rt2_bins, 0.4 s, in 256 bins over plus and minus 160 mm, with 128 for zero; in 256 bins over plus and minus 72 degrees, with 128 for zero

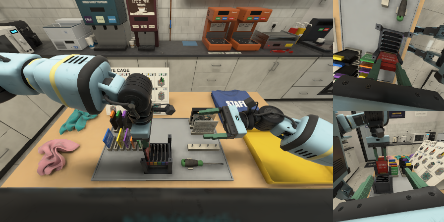R 380 -139 245, 2 99 -17, 98 1 18, 88. L 339 73 211, 1 1 -100, -100 0 -1, 39. Base. Head 0 46. Camera 116 0 587, 69 0 -72, 0 -100 0

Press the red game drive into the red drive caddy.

0 128 128 128 128 128 128 52 128 128 97 127 128 128 185 128 128 128 128 128
